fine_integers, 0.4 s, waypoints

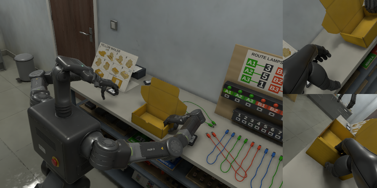R 578 -188 882, -4 25 -97, -15 95 25, 3, tips 15 39 122, 17 58 124, 4 57 123, -12 57 120, -28 57 109. L 471 208 1001, 16 -7 -98, -91 37 -17, 74, tips 15 -2 125, 21 -91 125, 4 -91 125, -13 -92 122, -26 -90 109. Base. Camera -365 -675 1805, 67 51 -54, 64 -77 7
57838,-18848,88180,2466,-30823,-3976,315,1468,3942,12231,1681,5807,12414,436,5706,12322,-1202,5650,12026,-2810,5688,10925,47052,20813,100126,-16900,25236,-2216,7413,1487,-213,12473,2120,-9124,12526,414,-9127,12522,-1295,-9181,12195,-2650,-8982,10885,0,0,0

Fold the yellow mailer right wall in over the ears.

57891,-18773,88010,2412,-30832,-4039,624,1502,3730,12238,1617,5995,12455,417,5809,12323,-1204,5759,12034,-2797,5880,10934,47072,20800,100104,-16898,25241,-2220,7425,1493,-197,12473,2117,-9145,12524,416,-9068,12525,-1292,-9201,12194,-2737,-9326,10712,3,6,-1
